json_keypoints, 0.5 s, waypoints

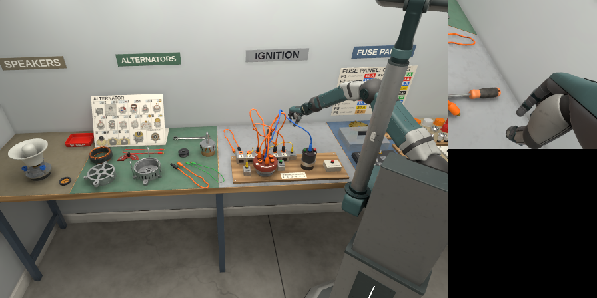R 385 680 1015, 13 15 -98, 38 91 19, 10, tips 15 29 125, 15 65 125, 7 43 74. Base. Camera -979 8 1895, 61 53 -58, 65 -76 -2
{"arm": {"points": [368.8, 661.7, 1132.2, 379.0, 666.4, 1011.8, 390.4, 693.8, 1017.6], "thumb": [14.9, 28.7, 124.6], "index": [15.0, 64.8, 125.3], "middle": [6.7, 43.1, 73.9]}, "base": [0.0, 0.0, 0.000]}

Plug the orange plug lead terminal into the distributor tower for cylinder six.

{"arm": {"points": [316.8, 709.9, 1037.3, 329.7, 715.7, 917.2, 337.9, 744.4, 923.3], "thumb": [14.7, 28.7, 124.5], "index": [14.4, 65.2, 125.2], "middle": [6.6, 43.2, 73.5]}, "base": [0.1, 0.0, 0.000]}
